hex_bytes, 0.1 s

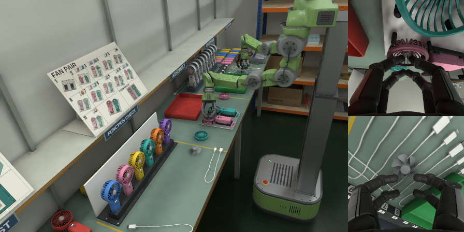R 510 867 2142, -10 99 -4, 34 0 -94, 28, tips 18 -22 130, 18 22 130, -18 22 131, -18 -21 130. L 131 862 1391, -11 76 -64, 98 0 -17, 7, tips 18 13 146, 18 -10 145, -18 -6 146, -18 6 146. Base. Camera 913, -5 51 86, 99 10 0

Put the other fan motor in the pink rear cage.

800800800800800800C78800800800800800800800800800800800800802804807800800800FFF8057DC7F380080F7F180081A7F38007E67F3800800800
